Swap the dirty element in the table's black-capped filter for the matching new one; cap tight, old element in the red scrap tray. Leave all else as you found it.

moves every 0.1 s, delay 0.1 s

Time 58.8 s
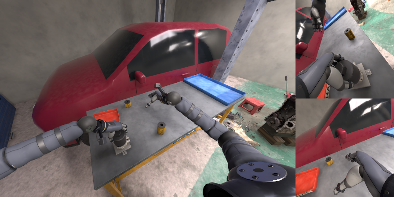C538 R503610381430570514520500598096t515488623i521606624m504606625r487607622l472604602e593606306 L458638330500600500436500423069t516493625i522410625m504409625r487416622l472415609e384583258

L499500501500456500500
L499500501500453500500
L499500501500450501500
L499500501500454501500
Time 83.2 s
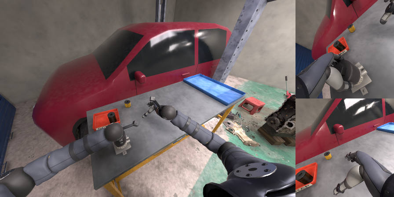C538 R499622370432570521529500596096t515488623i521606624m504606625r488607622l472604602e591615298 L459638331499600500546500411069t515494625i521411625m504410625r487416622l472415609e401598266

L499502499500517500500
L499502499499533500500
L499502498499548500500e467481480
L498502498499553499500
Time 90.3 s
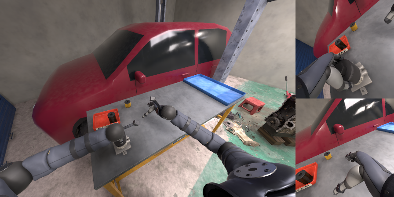C538 R499622370432570521529500596096t515488623i521606624m504606625r488607622l472604602e591615297 L458639331499600500547500412069t516494625i522409625m504409625r488415622l474417611e400593268

L499499500500549500500
L500499499499552499500t503448486i498532496r501504500l499497498e470476481
L500499499499552499500t502449486r501502500l499497498e477469489
L500499499500547499500t502450487m501518498r501503500l499497498
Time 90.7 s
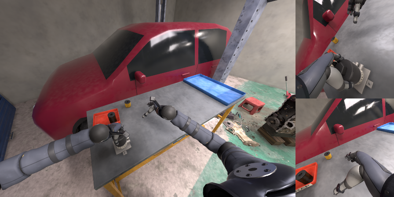C538 R499622370432570521529499596096t515488623i522606624m504606625r488607622l472604602e591615298 L458639331499600499484499401069t517494625i522409625m504409625r487417621l474417611e388585261

L500499499500540499500t501452488i499531497r501505500l499497498e492476500
L499499499499536500500
L499499499499536500500
L499499499499536500500t501451487i499532496l499496498
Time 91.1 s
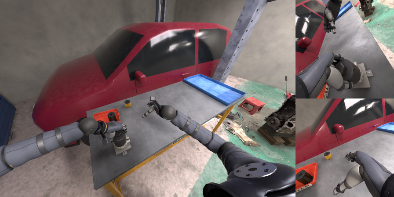C538 R499622370432570521529500596096t515488623i521606624m504606625r488607622l472604602e591615297 L458639331499600500429499430069t516494625i521409625m504409625r488416622l474418611e384575260

L499499499500537500500
L499499499500540500500e516506516
L499498499499543500500
L499498500499547501500t502453488i499531496r501506499l499497498
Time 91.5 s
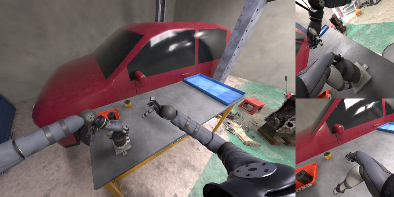C538 R499622370432570521529500596096t515488623i521606624m504606625r488607622l472604602e591615297 L457639331500600500401500486069t515493625i521409625m504409625r488416622l474417611e391578268

L499498500500551501500t501455489i499530497m501518497l499497498e537499532
L499498499500554500500t501456490i499529497m501517498l499497498
L499498500500555500500l499496498
L499498500500548501500t501477498i499514500m500508499r500503500l500498499e543491526
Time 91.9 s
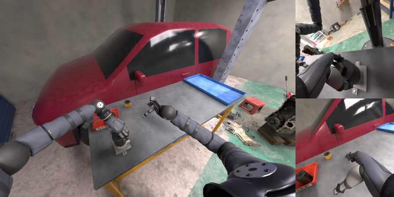C538 R499622370432570521529500596096t515488623i522606624m504606625r488607622l472604602e591615297 L457639331500600500414500550070t514494625i522409625m504409625r488416621l474418611e404578278

L499498499500537501500t501500500i500499500m500500501r500501500l500499500
L499498499500523501500t501501500i500498500m500498500r500498500l500498500
L498498499500510500500t500502500i500497500m500497500r500497500l499496499
Lt500502500i500496500m500496500r500495500l499495499
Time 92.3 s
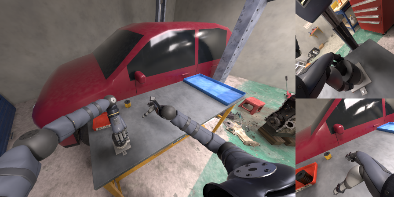C538 R499622370432570521529500596096t515488623i521606624m504606625r488607622l472604602e591615297 L457639331500600500454500589074t515497625i521408625m503408626r487416622l474418611e418576286

Lt500509499i500493500m500493500r500490500l499490497
L501500500t500512499i500491500m500490500r500487500l500489496
Lt500508499i500495500m500494499l500491497
Lt500503500i499500500m501500499l499492497
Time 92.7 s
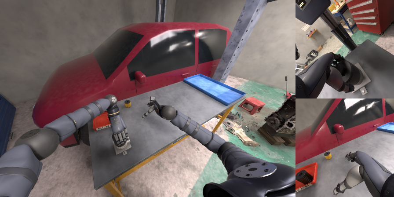C538 R499622370432570521529499596096t515488623i522606624m504606625r488607622l472604602e591615297 L457638331500600500456500590089t515504624i522400625m503400626r487405622l473410609e418575286

L501500500l499492497
Lt500499501
Ll499497499
Ll499498499
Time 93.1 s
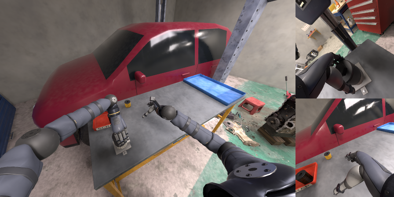C538 R499622370432570521529500596096t515488623i521606624m504606625r488607622l472604602e591615297 L457638331500600500455500590092t515507624i521400625m504400625r487400622l473402606e419575286

hold
hold
hold
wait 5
L500500500500494500500
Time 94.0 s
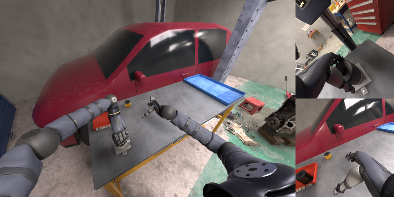C538 R499622370432570521529500596096t515488623i521606624m504606625r488607622l472604602e591615297 L457638331500600500455500589091t515506625i521400625m504400625r487400622l472400605e419575286

L500500500500486500500
L500500499500470501500e474502488
L499500499500456501500
L499500498501449500500
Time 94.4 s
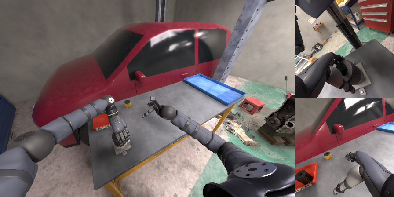C538 R499622370432570521529500596096t515488623i521606624m504606625r488607622l472604602e591615297 L457639331499600500436500577091t515506625i521400625m504400625r487400622l472400605e413576284

L500500498501447499500e453503467
L500499499501447499500
L501499500500449499500
L502499499500454499500e473491476
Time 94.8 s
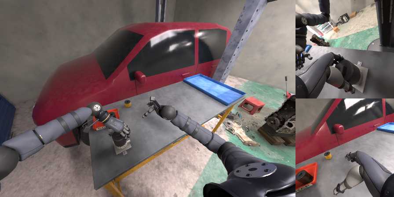C538 R499622370432570521529499596096t515488623i522606624m504606625r488607622l472604602e591615297 L457639331499600500401499510091t515506625i521400625m504400625r487400622l472400605e395577271

L501499499501459500500
L501499500501463500500
L501500499500465499500e491497490
L501500499500465500500e495512490
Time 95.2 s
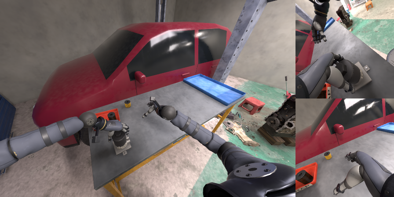C538 R499622370432570521529499596096t515488623i522606624m504606625r488607622l472604602e591615297 L458639331499600500414499449091t515506625i521400625m504400625r487400622l472400605e385573263

L501500500500464500500
L501500501500461500500
L501500502501459500500
L501500501501455500500
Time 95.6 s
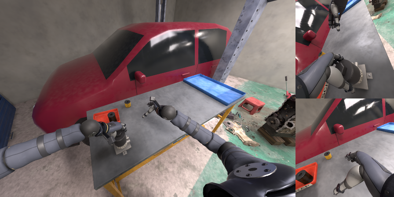C538 R499622370432570521529500596096t515488623i522606624m504606625r488607622l472604602e591615297 L458638331500600499453499412091t515506625i521400625m504400625r487400622l472400605e385578260

L501500501500450500500
L500500502500448501500e531520523
L500500502500448501500
L501500501500463501500
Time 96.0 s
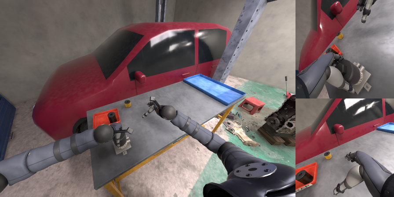C538 R499622370432570521529499596096t515488623i522606624m504606625r488607622l472604602e591615298 L458638331500600500522500402091t515506625i521400625m504400625r487400622l472400605e393587266

L501500500500484501500
hold
Li500502500m500503501r500502500l500498499
L499501499t500492500i500510500m500511501r500510500l501505502
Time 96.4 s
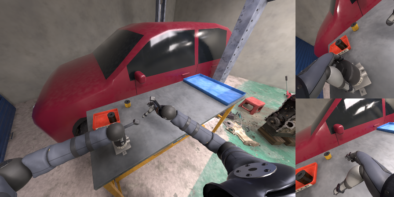C538 R499622370432570521529500596096t515488623i521606624m504606625r488607622l472604602e591615297 L458638331500600501553500415091t515506625i521400625m504400625r487400622l472400605e401591270

L500501500t500490500i500512500m500513500r500512500l501507503
Lt500491500i500511500m500512500r500512500
Lt500492499i500498500m500499500r500505500l500508503
Lt501490501i500506501m500503500r500503500
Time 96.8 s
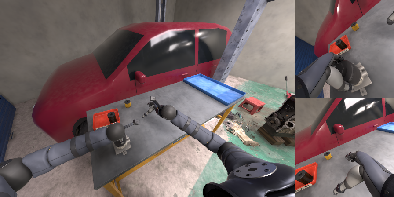C538 R499622370432570521529500596096t515488623i521606624m504606625r488607622l472604602e591615297 L458638331500600500553500415074t515498625i521409625m504410625r487412622l473406607e401591270

Lt502468498i500517500m500509499l500505501
Lt503451490i500530497m500517497
Lt503448488i499532496m500518497
L500500500t504448487i499532496m500519497r500502500l500501500
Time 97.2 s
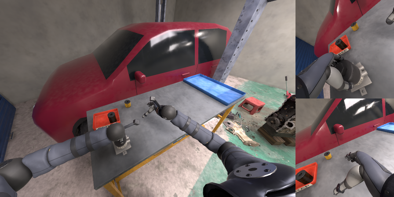C538 R499622370432570521529500596096t515488623i521606624m504606625r488607622l472604602e591615297 L458638331500600500553500415070t515494625i521410626m504409625r487414622l473413609e401591270

hold
L500501500500507500500i499532495r501508499
L500501500500519500500m501520497l500501500e485491492
L500501499499533500500
L500501499499546500500
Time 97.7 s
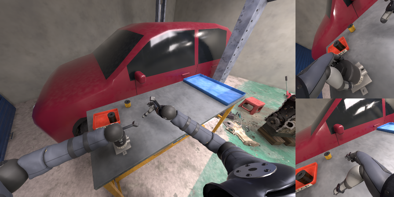C538 R499622370432570521529499596096t515488623i521606624m504606625r488607622l472604602e591615298 L458639331500600500541500409069t515494625i521410625m503409625r487416621l473414609e398590269

L500501499500552500500e469478479
L500501498500552499500t502448486i499532496m501519497r501504500
L500501499499547499500e484470494
L500501499500540499500
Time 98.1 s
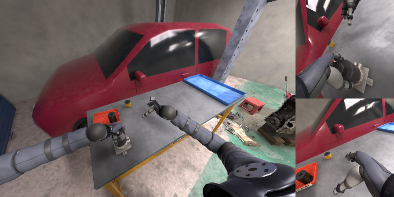C538 R499622370432570521529500596096t515488623i521606624m504606625r488607622l472604602e591615298 L458639331499600500470499405069t516494625i521410625m503409625r487416621l473414609e386581261

L499501499500535500500r501506500
L499500500499533500500
L499500500499533500500
L499500500500534500500
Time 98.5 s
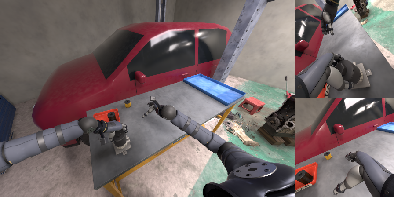C538 R499622370432570521529500596096t515488623i522606624m504606625r488607622l472604602e591615297 L458639331499600500424499435069t516494625i521410625m503410625r487416621l473414609e384572262

L500500500500537500500e514523508
L499500500499543500500t500449486m502519497r501505500
L499500500499549500500
L499500500500553500500
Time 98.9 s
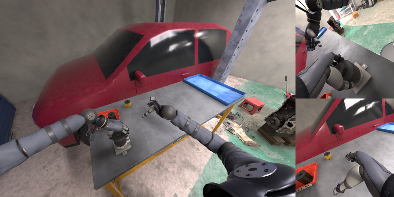C538 R499622370432570521529499596096t515488623i521606624m504606625r488607622l472604602e591615298 L458639331500600500401500485069t516494625i521410625m503409625r487416622l473414609e390579266

L499500501500555500500r501506499
L500500501500555501500e547491535
L500499501500552501500t501462494i499523499m501514499r500505500
L500499501500542501500t500489500i500507500m500504500r500501500e538489522
